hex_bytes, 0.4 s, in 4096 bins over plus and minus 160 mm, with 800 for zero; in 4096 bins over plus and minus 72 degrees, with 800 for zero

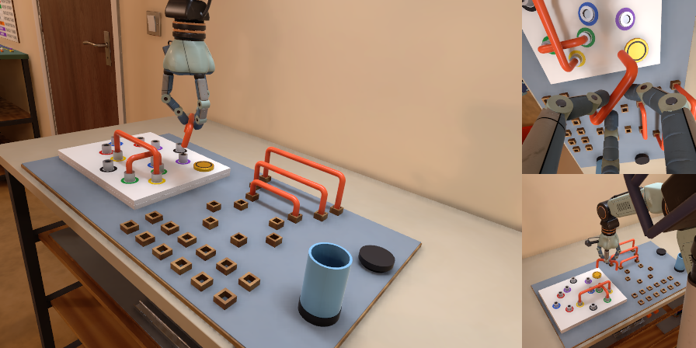R -125 202 698, 2 100 0, 99 -1 14, 24, tips 0 -8 144, 21 16 147, -21 16 147. Base. Camera 362, 4 40 91, 100 -9 0

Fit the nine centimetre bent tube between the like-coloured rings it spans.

ABC51976D8048059DCEF7800800800800800800800800800800800800
